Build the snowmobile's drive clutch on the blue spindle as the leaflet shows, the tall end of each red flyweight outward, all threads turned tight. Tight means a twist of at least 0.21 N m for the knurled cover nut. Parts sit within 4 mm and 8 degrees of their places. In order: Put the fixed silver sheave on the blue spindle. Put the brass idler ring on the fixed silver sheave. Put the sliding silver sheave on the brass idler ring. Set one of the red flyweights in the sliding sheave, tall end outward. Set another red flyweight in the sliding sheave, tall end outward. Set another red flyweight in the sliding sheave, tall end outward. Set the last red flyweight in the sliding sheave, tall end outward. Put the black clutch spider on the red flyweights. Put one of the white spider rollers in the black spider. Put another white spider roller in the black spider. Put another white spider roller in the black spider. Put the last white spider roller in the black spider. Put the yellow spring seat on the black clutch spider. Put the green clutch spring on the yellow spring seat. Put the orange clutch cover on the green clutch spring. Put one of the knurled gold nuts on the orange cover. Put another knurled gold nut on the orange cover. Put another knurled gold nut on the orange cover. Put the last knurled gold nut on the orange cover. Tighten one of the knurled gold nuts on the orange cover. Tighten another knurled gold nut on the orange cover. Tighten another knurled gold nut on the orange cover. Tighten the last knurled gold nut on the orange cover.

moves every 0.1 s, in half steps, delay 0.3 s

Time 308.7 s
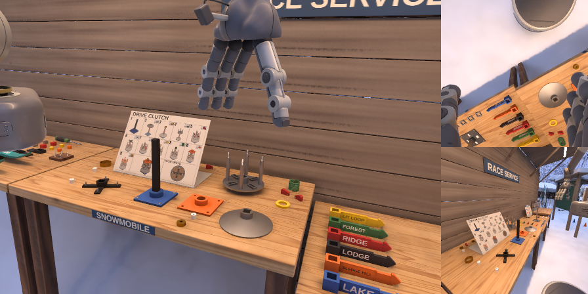C515 R514515378500600500445500584152t500408676i530590678m500590678r470590678e428398378

hold
R500506500
R500518500e500518500
R500534500e498536499
R500546500e500544500
R500552500e504544501
R500548500e502542501
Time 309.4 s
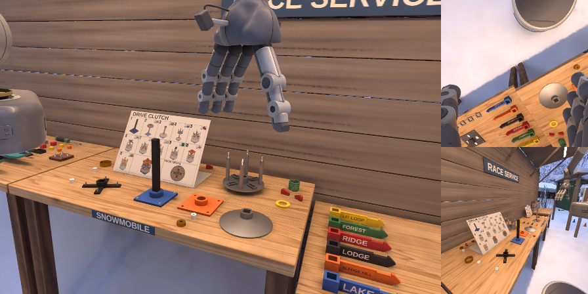C515 R514520378500600500446500584152t500408676i530590678m500590678r470590678e428402378

R500540500e498540499
R500534500e496538499
R500524500e494536500
R500510500e494520500
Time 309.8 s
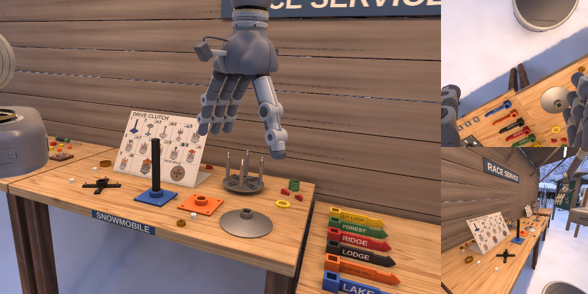C515 R514530378500600500446500584152t500408676i530590678m500590678r470590678e429411378

hold
hold
hold
hold
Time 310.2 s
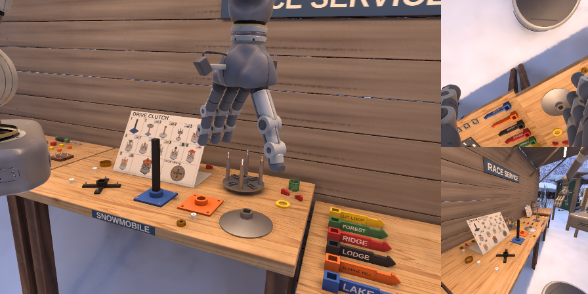C515 R514533378500600500446500584152t500408676i530590678m500590678r470590678e428416378

hold
Ri500507497r500507497
Ri500517491r500517491
Ri500523487r500523487
Ri500522486r500522486
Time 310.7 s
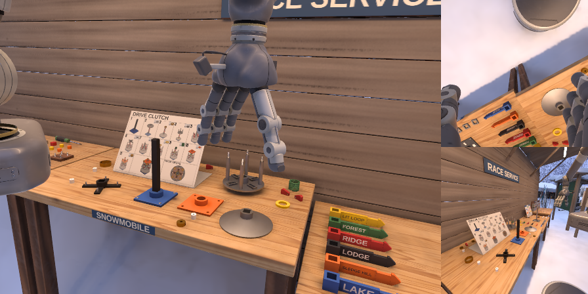C515 R514533378500600500446500584152t500408676i530594677m500590678r470594677e428416378

Ri500516489r500516489
Ri500511492r500511492
Ri500507494r500507494
hold
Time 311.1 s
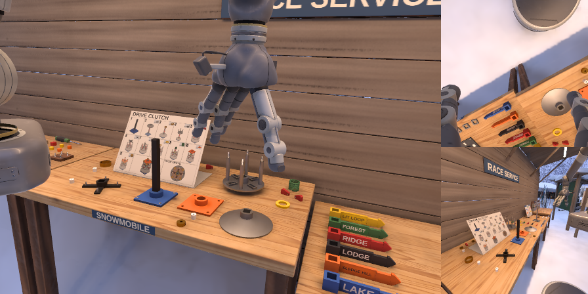C515 R514533378500600500446500584152t500407676i530618663m500590678r470618663e428416378

R499496502t500505500m500495500
R502484507t500512500m500488500
R504472518t500511500m500489500
R508472548t500510499m500490499
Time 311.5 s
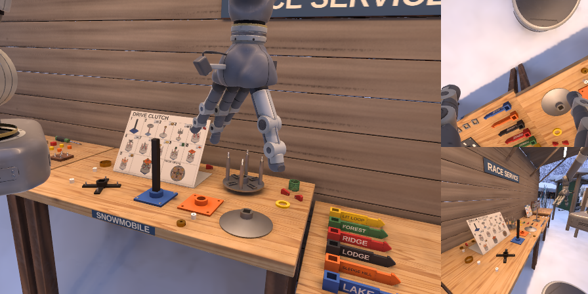C515 R514533378500600500446500584152t500409676i530620661m500589678r470620661e428416378

R515484576501504498500t500508499m500490499
R518504592505512493500t500507500m500489500
R518518596507520488500t500507500m500488500
R514532595508524484500t500507500m500488500
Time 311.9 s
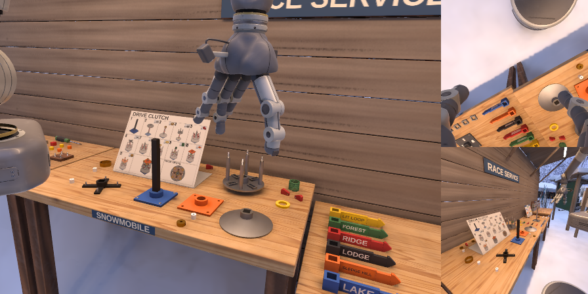C515 R516528388501600501447500584127t500422676i530619662m500573678r470619662e427416380

R514544595509528482500t500507500m500488500
R516556591509528482500t500508499m500488500
R515564588507526481500t500508499m500488500
R512570583504524482500t500509500m500488500
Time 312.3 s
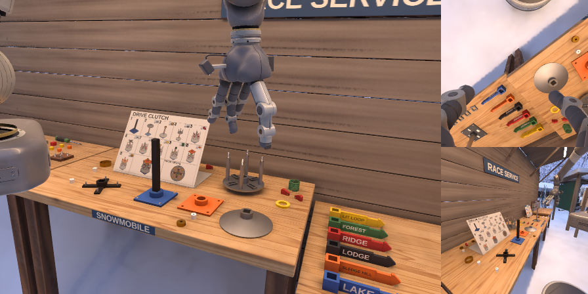C515 R520535409512599504463500593104t500430676i530619662m500558678r470619662e429417385

R511574581504522482500t500509500m500490500
R512578579504522482500t500510500m500495500
R511584574504522482500t500510500m500496500
R513586571502522482500t500510500m500498500
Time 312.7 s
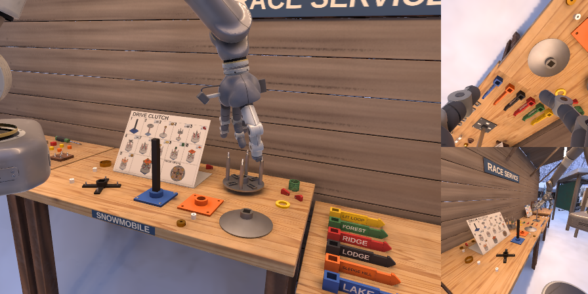C515 R524552430526596504484501599079t500441676i530619662m500543678r470619662e435421396

R511588568502522484500t500512500
R510590565500522483500t500503500i500505496m500494499r500505496
R510592561499522480500t500508499i500502498m500484497r500502498
R508592558499522480500t500502500i500505495m500499500r500505495
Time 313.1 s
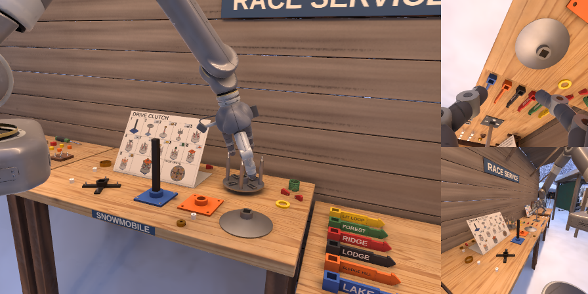C515 R527571446537593499502500600064t500453676i530619662m500541678r470619662e439432417

R508590554499524480500t500503500m500506501
R509586546496524482500i500505496r500505496
R507580539496522482500
R504564525498514487500i500505496r500505496
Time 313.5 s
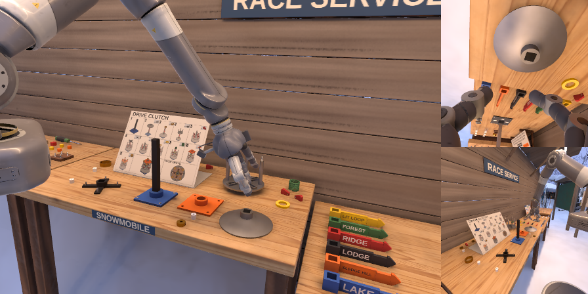C515 R528589457547588491518500598057t500456676i530619662m500536678r470619662e434453445

R502546511498506493500i500504496r500504496
R502524501i500502498r500502498
R501508498501500498500
hold
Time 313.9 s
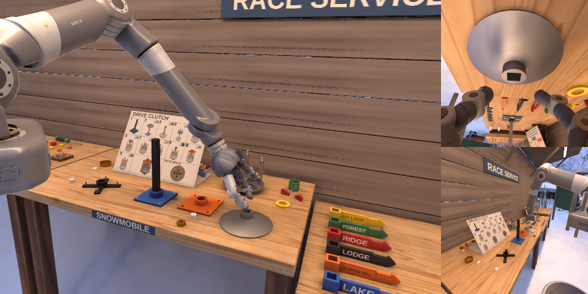C515 R529603463553583483529501596060t500457676i530624658m500540678r470624658e427473460

hold
R501510496t500504500m500496500
R499522496t500505500m500495500
R499526497t500505500m500495500
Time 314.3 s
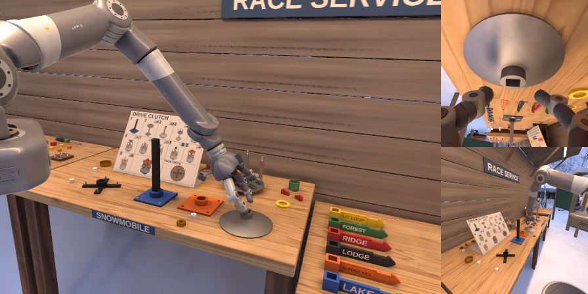C515 R529604463553583484529500596060t500457676i530625657m500540678r470625657e427474460

R498522499t500505500m500495500
R500516500t500505500m500495500
R500510500t500505500m500495500
Rt500505500m500495500
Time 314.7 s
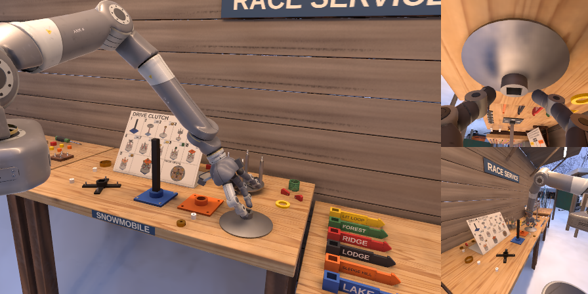C515 R529609462553583483529500596050t500462676i530625657m500535678r470625657e428478462

R500502500t500505500m500495500
Rt500505500m500495500
Rt500501500m500499500
Rt500508498i500497503m500488497r500497503
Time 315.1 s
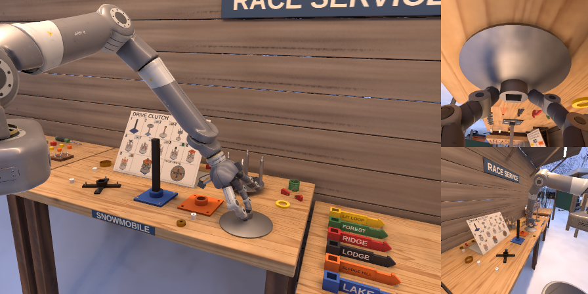C515 R529610462553583484529500596039t500467676i530625657m500529678r470625657e428479462

Rt500516495i500493506m500476491r500493506
Rt500522493i500493506m500469487r500493506
Rt500521493i500492506r500492506
Rt500522492i500492506m500469487r500492506
Ri500492506r500492506
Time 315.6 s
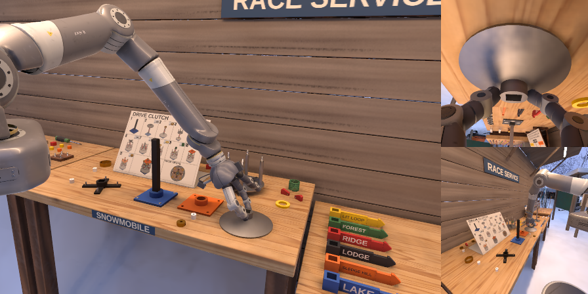C515 R529611462553583484529500596035t500469676i530620661m500527678r470620661e428479462

Ri500492505r500492505
Rt500521493i500492505r500492505
Ri500493504r500493504
R500498500i500493504r500493504
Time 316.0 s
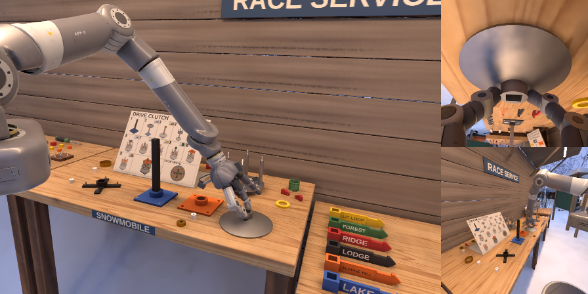C515 R529611462553583484529500596034t500469675i530611668m500527678r470611668e428479462

R496494501
R490488503i500495502r500495502
R481478506
R473464509i500496501r500496501
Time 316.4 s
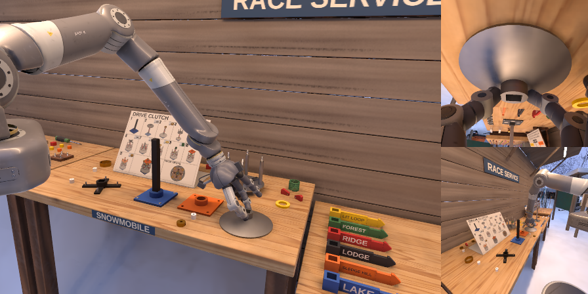C515 R529611462553583484529500596034t500469676i530602673m500527678r470602673e428479462

R462452512i500496502r500496502
R452438514
R444430518
R441426521500502500500
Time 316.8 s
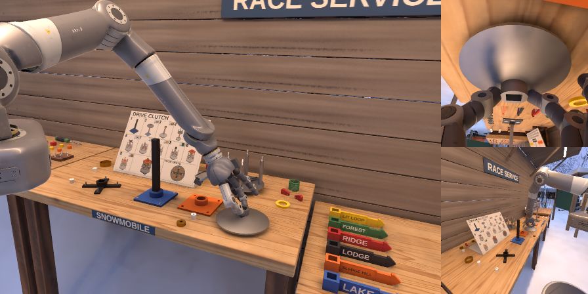C515 R524606464553583484529500596034t500469676i530596675m500527678r470596675e422473462

R441426523
R441424523498502499500
R441424523498504499500
R441424523
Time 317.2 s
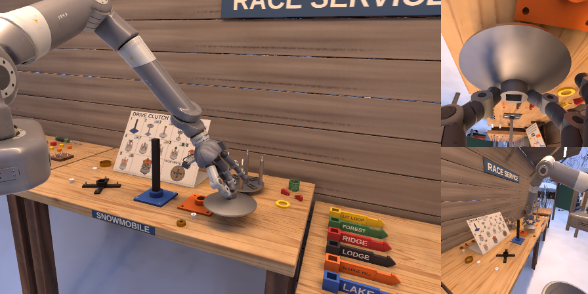C515 R512592468553583484529499596034t500469676i530594677m500527678r470594677e408461459

R440426525
R441426527500502500500
R440426529500504500500
R440428529
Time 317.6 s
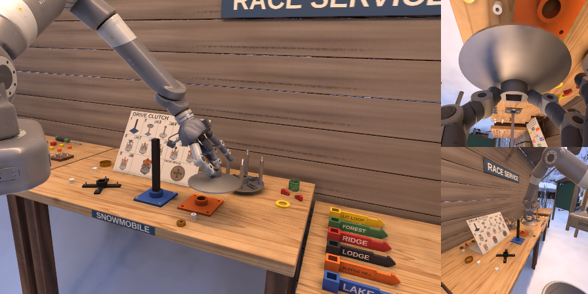C515 R499576473553583483531500595034t500469676i530594677m500527678r470594677e395450453

R439430533498504499500
R436432534
R435438538498502499500
R435442538498504499500
